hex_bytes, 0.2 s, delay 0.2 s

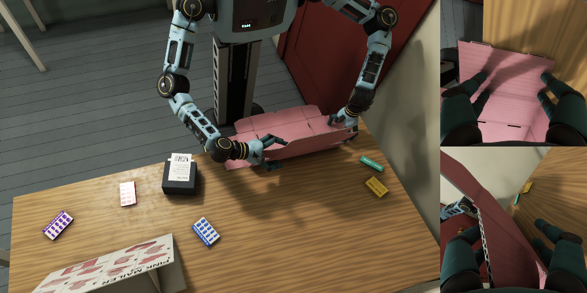R 216 984 542, 94 32 13, -16 72 -68, 66, tips 19 -41 131, 19 41 131, -19 41 131, -19 -41 131. L 515 1124 729, -1 100 0, 43 0 -90, 85, tips 19 51 131, 19 -51 131, -19 -51 131, -19 50 131. Base. Camera 1140, 0 87 50, 100 0 0

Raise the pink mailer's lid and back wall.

7658D463D7C878D69FBCB80086680080079E8018007EC7FA8008628016DF79F7DB7FE7F653E3C08008008008008008008007F27F88007E1801800800800
